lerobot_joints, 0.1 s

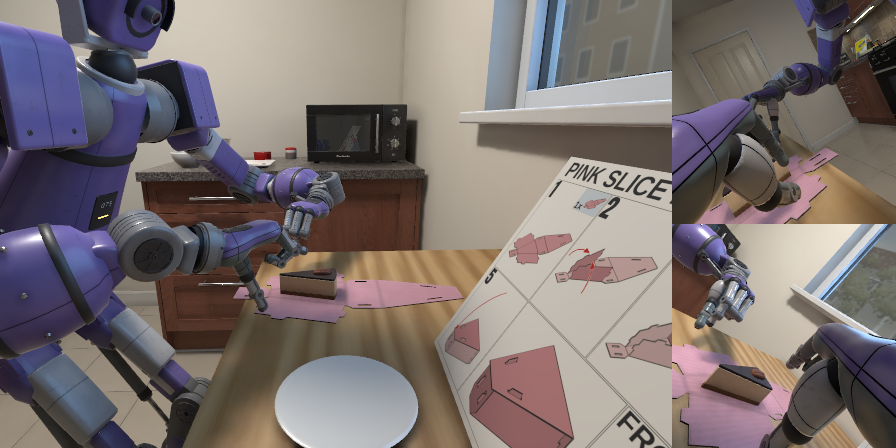R joints 29 53 -23 137 56 -29 -15, 407 -64 76, 41 44 -80, 40 71 59, 67, tips 15 -11 123, 15 99 126, 6 43 74, -10 40 67. L joints 41 51 -22 110 122 -72 -69, 358 113 54, -17 -58 -80, -1 81 -59, 11, tips 15 -28 125, 15 -65 125, 6 -44 74, -10 -40 66. Torso joints 367. Base. Camera 594 -600 310, -18 95 -26, 98 18 -1
{"right_j1.pos": 29.4, "right_j2.pos": 53.3, "right_j3.pos": -23.2, "right_j4.pos": 137.2, "right_j5.pos": 56.2, "right_j6.pos": -29.1, "right_j7.pos": -15.3, "right_grip.pos": 70, "right_thumb_x.pos": 15.1, "right_thumb_y.pos": -11.2, "right_thumb_z.pos": 123.3, "right_index_x.pos": 15.2, "right_index_y.pos": 99.2, "right_index_z.pos": 125.7, "right_middle_x.pos": 6.3, "right_middle_y.pos": 43.4, "right_middle_z.pos": 74.3, "right_ring_x.pos": -9.7, "right_ring_y.pos": 39.7, "right_ring_z.pos": 66.8, "left_j1.pos": 41.5, "left_j2.pos": 51.1, "left_j3.pos": -21.5, "left_j4.pos": 109.9, "left_j5.pos": 121.9, "left_j6.pos": -71.7, "left_j7.pos": -69.3, "left_grip.pos": 12, "left_thumb_x.pos": 14.6, "left_thumb_y.pos": -28.3, "left_thumb_z.pos": 124.6, "left_index_x.pos": 15.0, "left_index_y.pos": -65.5, "left_index_z.pos": 125.2, "left_middle_x.pos": 6.3, "left_middle_y.pos": -43.8, "left_middle_z.pos": 74.3, "left_ring_x.pos": -10.0, "left_ring_y.pos": -40.2, "left_ring_z.pos": 66.3, "t1.pos": 367.0, "forward.pos": 0.0, "left.pos": 0.0, "turn_left.pos": 0.0}

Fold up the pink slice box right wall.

{"right_j1.pos": 29.4, "right_j2.pos": 53.0, "right_j3.pos": -23.8, "right_j4.pos": 136.6, "right_j5.pos": 56.1, "right_j6.pos": -28.7, "right_j7.pos": -15.8, "right_grip.pos": 54, "right_thumb_x.pos": 15.1, "right_thumb_y.pos": 1.8, "right_thumb_z.pos": 124.3, "right_index_x.pos": 15.5, "right_index_y.pos": 91.1, "right_index_z.pos": 125.2, "right_middle_x.pos": 6.2, "right_middle_y.pos": 42.8, "right_middle_z.pos": 74.7, "right_ring_x.pos": -9.6, "right_ring_y.pos": 39.8, "right_ring_z.pos": 66.4, "left_j1.pos": 41.4, "left_j2.pos": 50.9, "left_j3.pos": -21.6, "left_j4.pos": 109.6, "left_j5.pos": 121.8, "left_j6.pos": -71.7, "left_j7.pos": -69.6, "left_grip.pos": 12, "left_thumb_x.pos": 14.6, "left_thumb_y.pos": -28.2, "left_thumb_z.pos": 124.6, "left_index_x.pos": 14.7, "left_index_y.pos": -66.0, "left_index_z.pos": 125.3, "left_middle_x.pos": 6.2, "left_middle_y.pos": -43.7, "left_middle_z.pos": 74.3, "left_ring_x.pos": -10.0, "left_ring_y.pos": -40.2, "left_ring_z.pos": 66.6, "t1.pos": 367.0, "forward.pos": 0.0, "left.pos": 0.0, "turn_left.pos": 0.0}
